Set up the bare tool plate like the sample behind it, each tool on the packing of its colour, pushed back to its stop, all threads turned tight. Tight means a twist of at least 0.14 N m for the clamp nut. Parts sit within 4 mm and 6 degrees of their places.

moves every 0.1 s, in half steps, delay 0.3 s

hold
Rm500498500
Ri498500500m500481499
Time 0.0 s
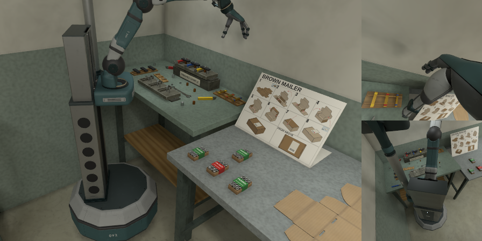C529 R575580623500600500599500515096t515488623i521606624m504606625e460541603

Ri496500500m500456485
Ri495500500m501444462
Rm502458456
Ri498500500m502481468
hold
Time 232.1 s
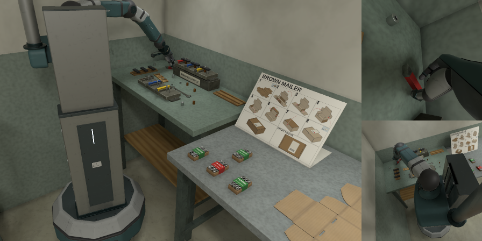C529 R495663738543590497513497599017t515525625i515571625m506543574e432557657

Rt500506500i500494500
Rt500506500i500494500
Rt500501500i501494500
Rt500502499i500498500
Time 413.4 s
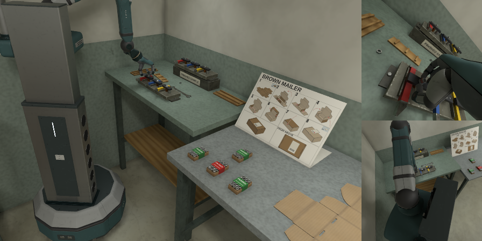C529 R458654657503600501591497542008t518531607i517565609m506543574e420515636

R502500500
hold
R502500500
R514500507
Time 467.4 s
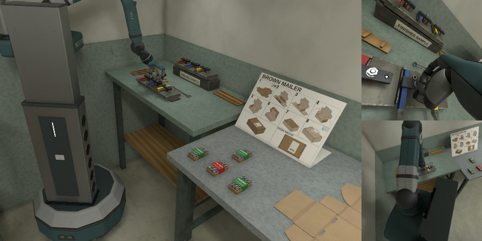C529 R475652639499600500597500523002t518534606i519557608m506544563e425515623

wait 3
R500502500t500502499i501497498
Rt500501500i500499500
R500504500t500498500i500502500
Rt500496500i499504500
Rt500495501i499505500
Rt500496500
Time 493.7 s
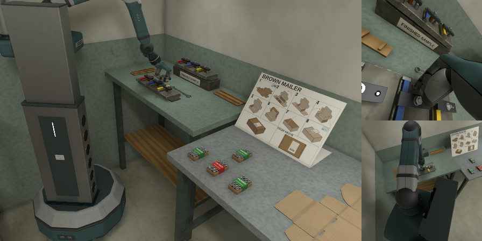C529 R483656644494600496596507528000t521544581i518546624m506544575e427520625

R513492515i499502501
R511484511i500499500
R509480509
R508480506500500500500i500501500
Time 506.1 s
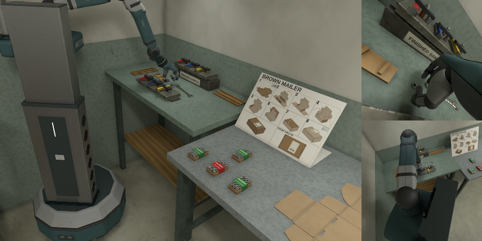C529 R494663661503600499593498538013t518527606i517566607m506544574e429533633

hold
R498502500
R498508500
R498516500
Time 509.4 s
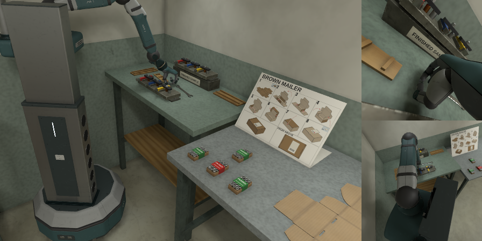C529 R494667661504600499593497538002t518534606i518558608m507544566e430536634

hold
hold
hold
R500488500
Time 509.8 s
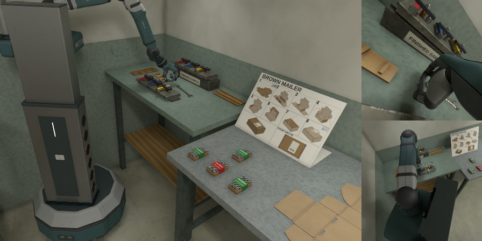C529 R494663661504600499593497538002t518534606i519558608m507545563e429533633

R500474498500502500500
R499454492
R497442480500504500500
R495450448502510502500
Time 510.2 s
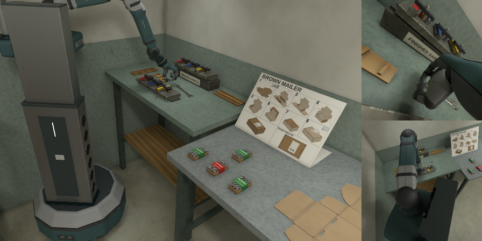C529 R494661661504600499593497538002t518534606i519558608m507545563e429532633

R491468415502518502500
R488486397502520502500
R489496395500522502500
R490500401500520504500
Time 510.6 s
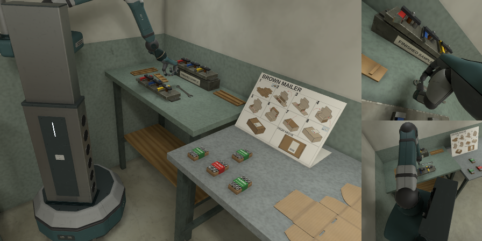C529 R493651653503600499595497532002t518534606i519558608m507545563e427522630

R492500409500520502500
R493502423500516502500
R494500439500512502500
R497500458500510502500
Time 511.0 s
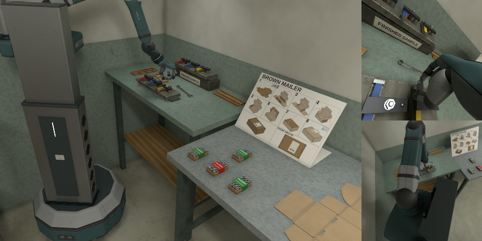C529 R490650633501600500598499517002t518534606i519558608m507545563e427517619

R498500472500506500500
R499500484
hold
hold
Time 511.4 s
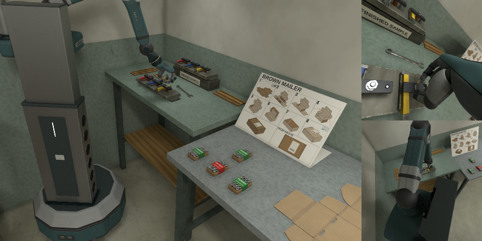C529 R489650621500600501600500508002t518534606i519558608m507545563e428516612

hold
R500506500500502502500
R498510500
R500512500
R500510500500500500500
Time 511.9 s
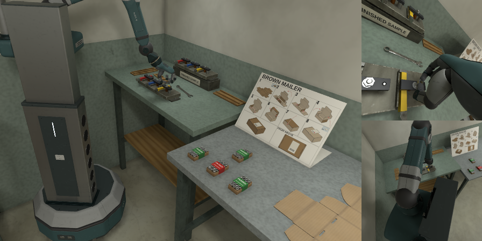C529 R489650620500600500600500508002t518534606i519558608m507545563e428516611

hold
hold
Rt501503499i501497498
Rt500501500i500499500
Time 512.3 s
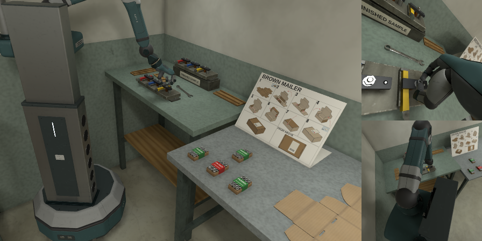C529 R489652620500600501600500507002t518534606i519558608m507545563e429518611

Rt500499500i500501500
Rt500496500i499503500
Rt500495501i499504500
Rt500497500
R500500500i500503500m500499504
Rt500501500m500500506
Rm500500506
R498500498500500496500m500500506
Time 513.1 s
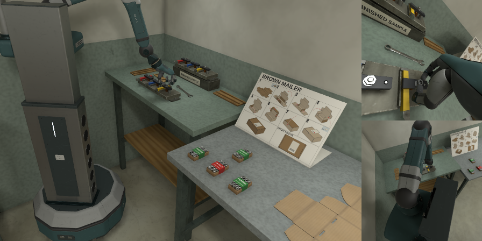C529 R489653620500600501600500508008t517530606i518562608m507545563e429518611

R498502494500500494500m500499505
R501504490498500496500m500499504
R503506486
R511506489
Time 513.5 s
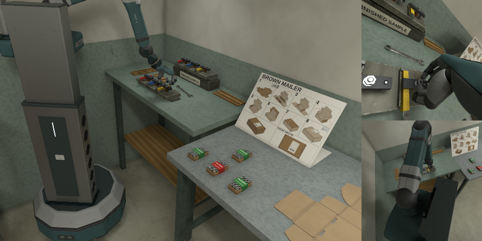C529 R489653620501600501600499508008t518531606i518563608m507544570e429518611

R516504495
R511502509
R503500522504500500500
R500498532
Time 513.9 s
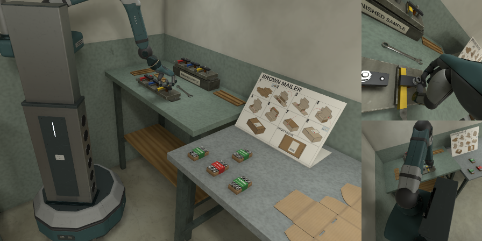C529 R490654618503600500600498507008t518531606i518563608m507543574e429519610

R502498532504500498500
R489498519t505501499
R468500502t503502499
R469500484498500500500t501501499
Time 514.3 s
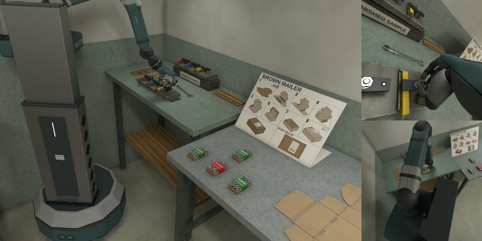C529 R490654621502600502600498507009t514529607i518563608m507543574e430520612

R488500475496500500500t499500500
R498500470496500502500
R498502470496500502500
R515500479i500496498
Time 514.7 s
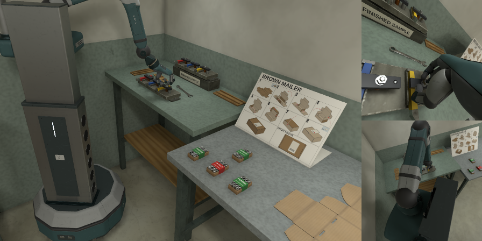C529 R486654623503600502600497508008t519531606i518564608m507543574e429518613

R534500496i500496498
R531500514502500500500i500499500
R510500525504500500500
R502498530504500498500
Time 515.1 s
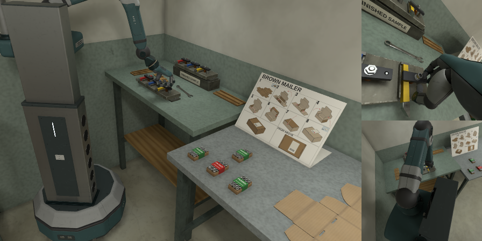C529 R488654617503600499600497508008t518530606i518564608m507543574e429519610

R502498530504500498500
R487498519t503503498
R468500502
R469500486
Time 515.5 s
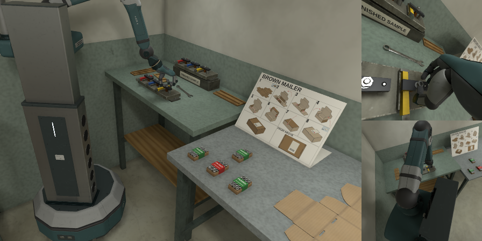C529 R490654621502600501600498508010t515528608i518563608m507543574e430520612

R488500475496500500500t500500501
R498500470t500499500
R498502468496500502500
R515500479i500496498
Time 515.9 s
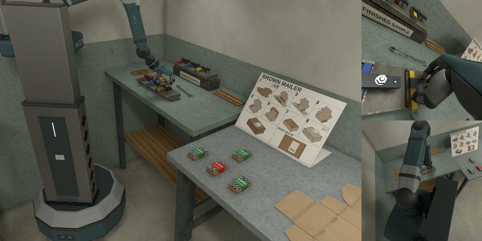C529 R486654623503600502600497507008t518531606i518564608m507543574e429518613

R534498498i500496498
R531500514502500500500i500499499
R512502525504500500500
R502498530504500498500i500501501
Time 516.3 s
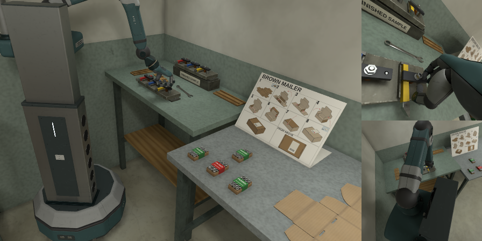C529 R487654617503600499600498508008t518530606i518564608m507543574e429519610

R502498530504500498500t502502500
R489500519t502503499
R468500502
R469498484
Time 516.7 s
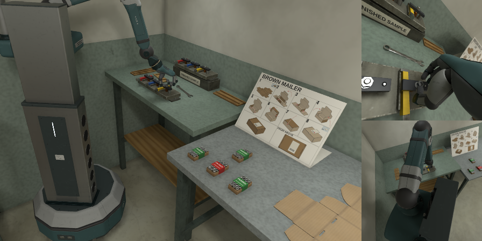C529 R490654621502600502600498508010t516528607i518563607m507543574e430520612

R488498475496500500500t500499500
R506502470t500499500
R510502469496500500500
R505500478498500500500i500496498
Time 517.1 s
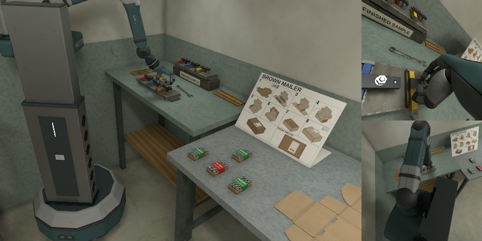C529 R486654622503600502600497507008t518531606i518564608m507543574e429518613

Ri500498499
hold
R500500500500500500500i500501500
R502500498
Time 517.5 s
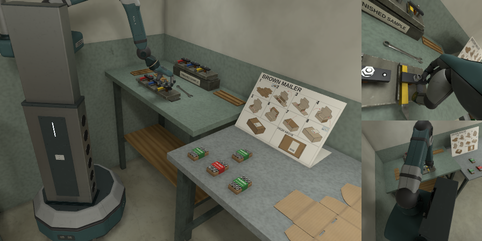C529 R488654617503600499600497508008t518530606i518564608m507543574e429519610

R514500501
R526500506
R519500515
R506500524502498500500
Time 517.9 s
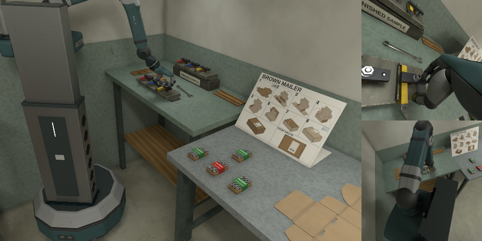C529 R488654617503600499600497507008t518530606i518564607m507543574e429519610

R502500530504500500500
R502498532504500500500t503501500
R489498519
R468500502t502503499
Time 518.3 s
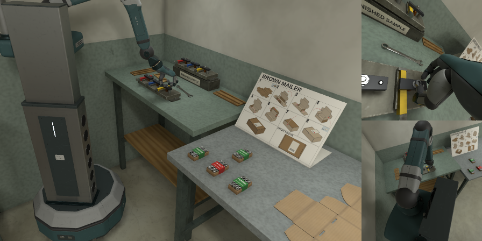C529 R491654620502600500600498508009t515530607i518564607m507543574e430520611

R469500484t501501499
R488500473496500498500t500500499
R498500470496500500500t499500500i500499500
R498502470496502502500
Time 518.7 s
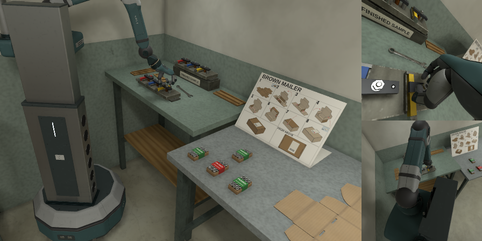C529 R488654624502600502600498508008t518530607i518564607m507543574e429519613

R515500481i500495499
R536500496
R531500514500500500500i500499500
R510500525502500500500
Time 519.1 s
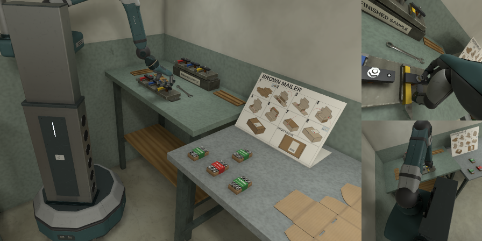C529 R487654618502600500600498508009t518531606i517566608m507543574e429518610

R502498530504500498500t501500500i500501500
R502498532504500498500t503501499
R489500521t504502499
R468500502t503502498
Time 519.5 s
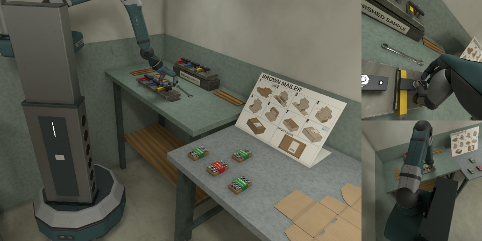C529 R491654620502600500600498508009t515529607i518563608m507543574e430520611

R469498482t501501500
R488498473496500500500
R498502472t499500501
R500502470496500500500t499500500i500496499
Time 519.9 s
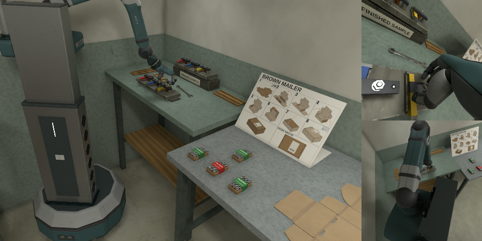C529 R488654624502600502600497508008t518530606i518563608m507543574e429519613

R515500479
R534498496i500496499
R529500514502500500500i500499500
R512502525504500500500
